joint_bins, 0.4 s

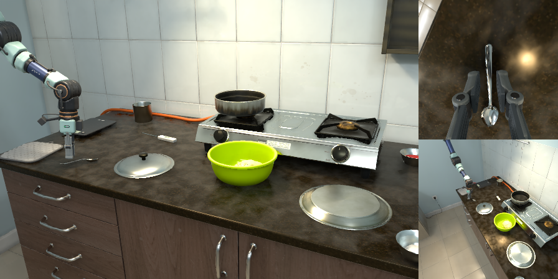R joints 7 21 38 -8 -63 -23, 385 -75 40, -7 -11 -99, -33 94 -8, 21. Torso joints 572. Base. Camera 1156 -1230 552, -20 92 -35, 98 20 -4

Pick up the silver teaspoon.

120 120 128 111 157 152 50 128 128 128 128
